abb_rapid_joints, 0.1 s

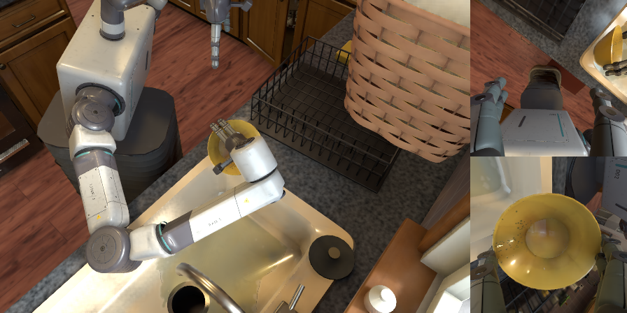R joints 74 66 -40 100 -56 102 82, 480 -249 263, -24 64 -73, -66 45 60, 126, tips 0 -81 141, 12 80 143, -12 77 145. L joints 154 15 -98 83 -44 101 -21, 414 -38 430, 0 0 -100, 0 -100 0, 126, tips 0 75 145, 12 -74 147, -12 -74 147. Torso joints 145. Camera 551 -827 1050, -7 57 -82, 99 12 0
T_ROB_R: MoveAbsJ [73.6,65.6,-39.8,100.1,-56.0,102.0,82.5], vmax, fine, tool0;
T_ROB_R: g_MoveTo 126.1;
T_ROB_R: Set_thumb [0.0,-81.5,141.4];
T_ROB_R: Set_index [11.5,80.0,142.6];
T_ROB_R: Set_middle [-11.5,76.6,145.0];
T_ROB_L: MoveAbsJ [153.9,15.1,-97.6,83.0,-44.0,101.3,-20.7], vmax, fine, tool0;
T_ROB_L: g_MoveTo 126.1;
T_ROB_L: Set_thumb [0.0,75.1,145.4];
T_ROB_L: Set_index [11.5,-74.0,146.6];
T_ROB_L: Set_middle [-11.5,-74.0,146.6];
Set_torso [144.7];

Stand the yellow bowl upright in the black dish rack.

T_ROB_R: MoveAbsJ [83.7,58.1,-42.5,100.4,-64.0,104.8,90.2], vmax, fine, tool0;
T_ROB_R: Set_thumb [0.0,-61.1,148.7];
T_ROB_R: Set_index [11.5,65.5,148.3];
T_ROB_R: Set_middle [-11.5,60.8,150.5];
T_ROB_L: MoveAbsJ [153.9,15.2,-97.6,83.1,-44.0,101.3,-20.6], vmax, fine, tool0;
